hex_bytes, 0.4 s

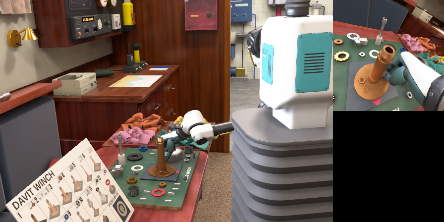R -38 616 1372, -25 96 -11, -67 -9 74, 0, tips 17 35 124, 16 53 126, 7 45 63, -10 43 56, -22 42 51. Base. Camera 677, -1 28 96, 100 4 0

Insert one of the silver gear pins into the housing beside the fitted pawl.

7F37F3823800800800FFF800800800800800800800800800800800800800800800800800800
